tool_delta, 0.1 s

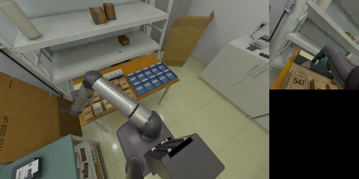R -521 717 420, -28 81 52, -30 -59 75, 0, tips 15 38 125, 17 50 125, 6 44 68, -10 41 61, -21 40 55. Base. Camera 1618, 0 83 56, 100 0 0

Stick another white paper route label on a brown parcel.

R502484502502500501501t500505498i500499499m500500501r500500500l500500500 B500500500
